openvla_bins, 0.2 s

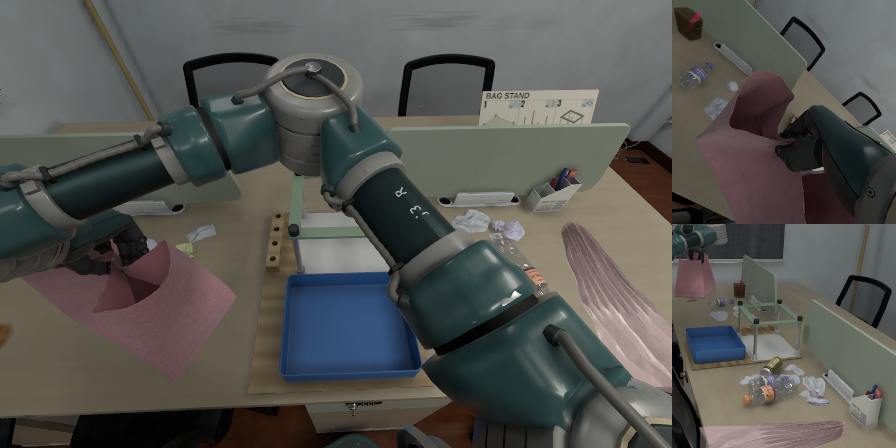R -329 64 429, 0 65 76, -11 -75 65, 0, tips 17 43 122, 22 54 127, 4 47 125, -13 47 122, -27 49 110. Base. Head -24 49. Camera 1469, 0 -66 -76

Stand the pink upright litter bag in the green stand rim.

152 109 138 128 122 120 0 128 128 128 128 128 128 128 128 128 128 128 128 128 128 128 128 128 128 128 128
